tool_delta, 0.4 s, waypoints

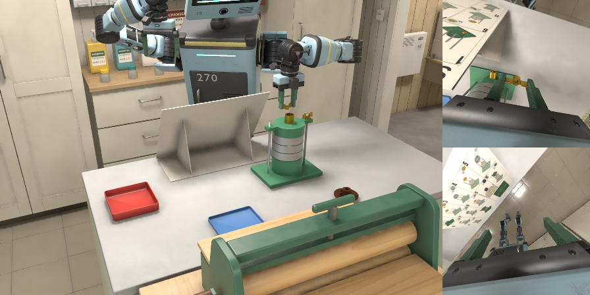R -233 396 1590, 0 100 0, -98 0 18, 110. L 243 589 1525, -1 100 -1, 91 1 42, 43. Base. Camera 794, -1 45 89, 100 2 0

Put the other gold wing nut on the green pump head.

R500500500 L454450440500500500490 B500500500
